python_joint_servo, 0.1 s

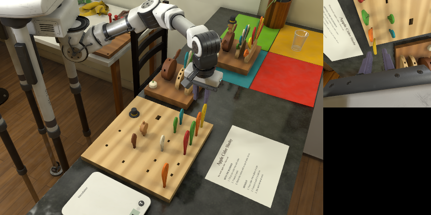R joints -6 118 93 68 68 103 50, 756 -280 179, 4 12 -99, -92 39 1, 26. Torso joints 687. Base. Camera 691 -1056 844, -6 73 -68, 99 10 2
arm.servo_j([-0.097, 2.059, 1.616, 1.182, 1.192, 1.802, 0.881])
arm.gripper.move(0.026)
torso.move(0.687)
base.move(0.000, 0.000, 0.000)

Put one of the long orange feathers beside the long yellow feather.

arm.servo_j([-0.025, 2.036, 1.647, 1.143, 1.218, 1.792, 0.859])
